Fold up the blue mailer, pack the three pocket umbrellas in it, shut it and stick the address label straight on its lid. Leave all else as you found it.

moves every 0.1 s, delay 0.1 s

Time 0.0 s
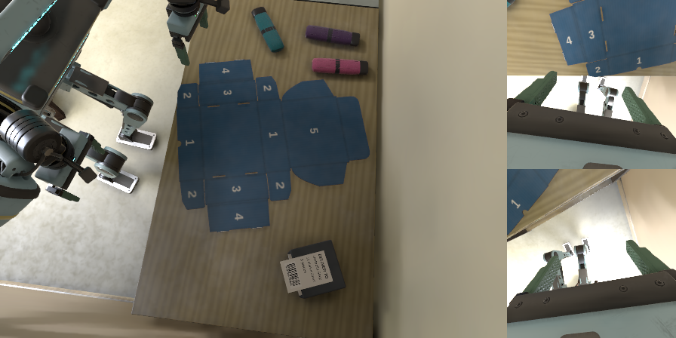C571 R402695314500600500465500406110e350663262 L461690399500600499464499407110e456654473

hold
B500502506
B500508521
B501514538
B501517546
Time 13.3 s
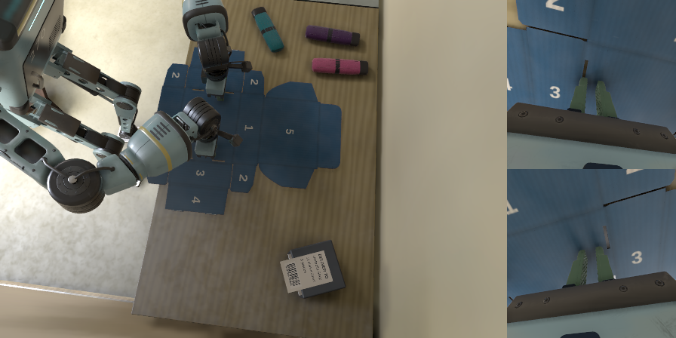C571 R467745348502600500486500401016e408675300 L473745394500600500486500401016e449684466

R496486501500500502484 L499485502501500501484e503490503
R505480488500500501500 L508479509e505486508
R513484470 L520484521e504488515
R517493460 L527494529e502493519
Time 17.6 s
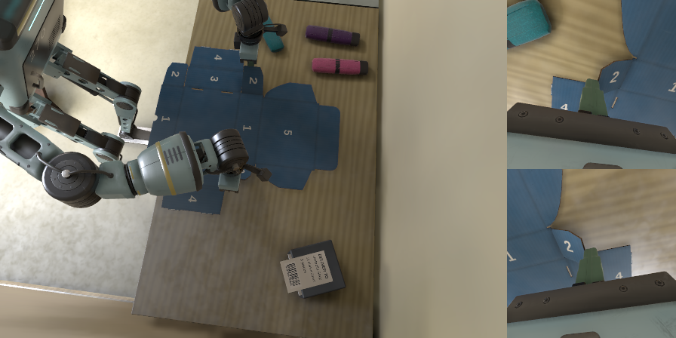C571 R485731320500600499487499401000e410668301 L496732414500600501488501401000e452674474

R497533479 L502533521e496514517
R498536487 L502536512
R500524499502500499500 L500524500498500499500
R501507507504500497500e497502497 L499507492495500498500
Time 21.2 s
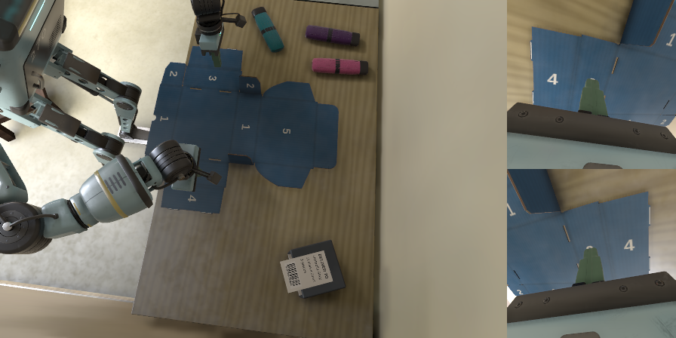C571 R454733326510598519486520403000e382670276 L466733416505598479488480403000e444682501

R448505489497499504500 L452505523503501504500e489501523
R448505489497499504500 L452506523503501504500
R449505489498499505500 L453505523503501504500
R453504490498499505500e466492488 L456504522503501503500
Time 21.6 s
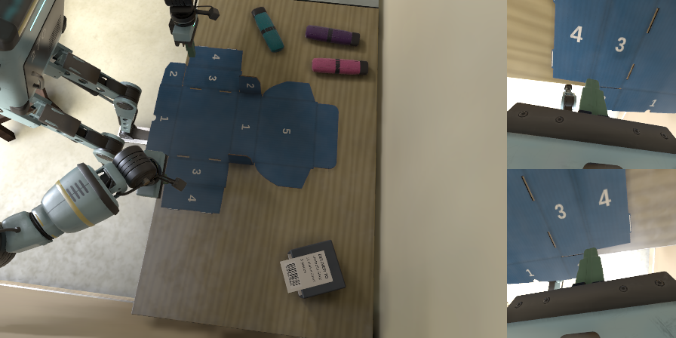C571 R432735321504599515486516402000e366668270 L445735426500599484487484402000e439683511

R470503494 L473502514502500502500
L490501504
R500501500
L501501499
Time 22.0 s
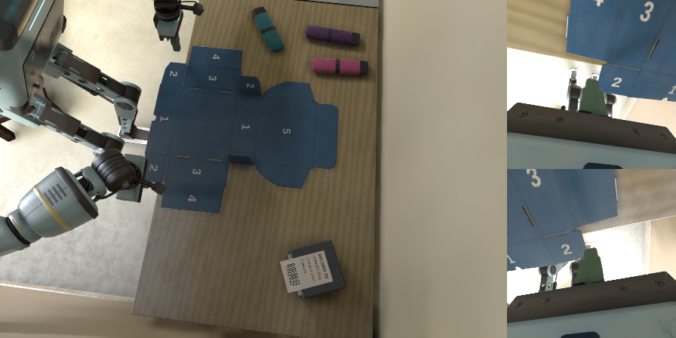C571 R424736319502599514487514402000e361667268 L438736430498599485487485402000e437683514

hold
hold
R500517499508499499500 L500517498492500501500
R500534499516499498500 L499534496484499502500
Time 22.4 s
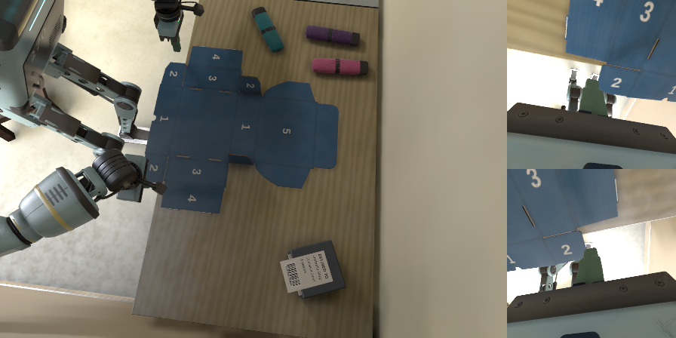C571 R424738319502598519487519403000e360667268 L438738429497598481487481403000e435685516

R499539501519500498500 L498539496481499503500
R500533504518500498500 L499534495482500502500
R501521508511500498500 L500521491489500501500e490508507
R502507512504500499500 L499507488496500500500e502504495
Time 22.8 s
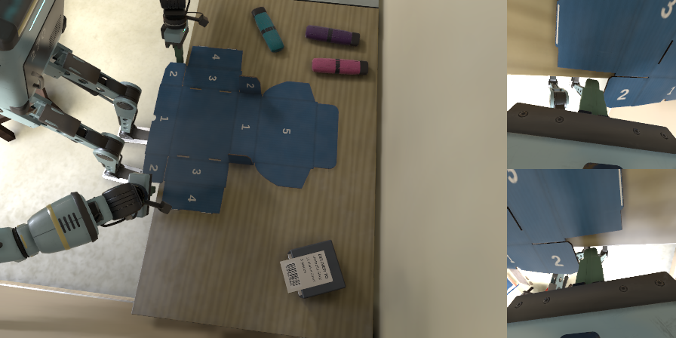C571 R424752321505591541488542410000e357673268 L438752427494591459489459410000e427691523

R501491510 L499490490
R500478506 L499478495
R501470508 L499470492
R503467514 L499467486
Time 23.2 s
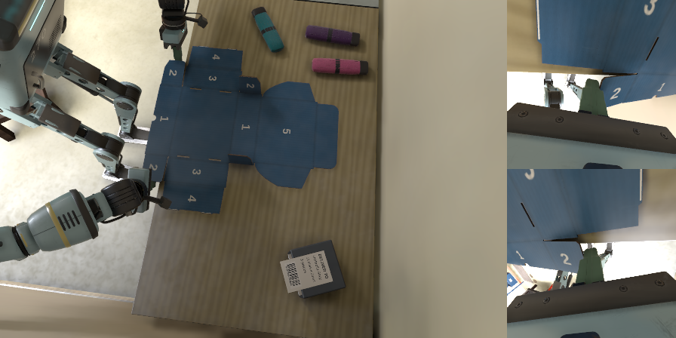C571 R425744325505591542489542410000e356671268 L438744423495591459489458410000e429689521

R505470520e508492500 L499470479
R507475525e515494502 L501475474
R508481528 L501481471
R508487529501500500500 L501486470499500500500
